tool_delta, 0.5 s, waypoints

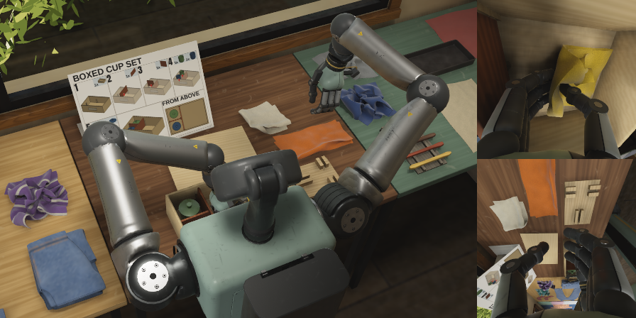R 305 1296 1254, -20 98 -9, 43 1 -90, 24, tips 0 -22 145, 23 20 146, 0 20 146, -23 20 147. L 65 1518 1006, 23 97 11, 87 -26 42, 8, tips 0 14 144, 23 -11 146, 0 -12 146, -23 -11 146. Base. Camera 1554, 4 78 62, 100 -5 0

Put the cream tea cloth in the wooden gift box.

R500500500500500500501t500499500i500500500m500501500r500500500 L499498499509500500513t500507501i500492501m500493501r500492501 B500500500
